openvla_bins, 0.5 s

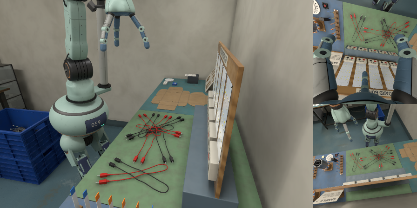R -113 -200 595, 1 92 40, 57 -34 75, 142, tips 0 -82 147, 71 41 147, -71 41 147. Base. Camera 556, -1 -92 -40

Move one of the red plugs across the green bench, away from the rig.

145 161 141 117 134 128 222 128 138 128 120 123 128 136 123 128 128 128 128
